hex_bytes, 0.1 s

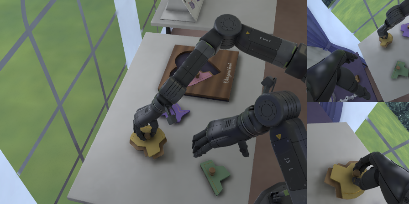R -118 1036 796, 0 100 0, -99 0 -12, 11, tips 14 33 124, 24 61 126, 6 56 125, -10 40 65, -21 40 58. L 101 762 528, 0 100 0, 96 0 -27, 96, tips 15 12 123, 21 -106 124, 4 -106 125, -13 -107 122, -28 -104 102. Base. Camera 1905, -7 73 68, 100 9 0

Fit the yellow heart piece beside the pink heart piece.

800800800800800800FFF8008008008008008008017F47FA8008007EF7FF8007EF800800800800800800000800800800800800800800800800800800800800800800800800800
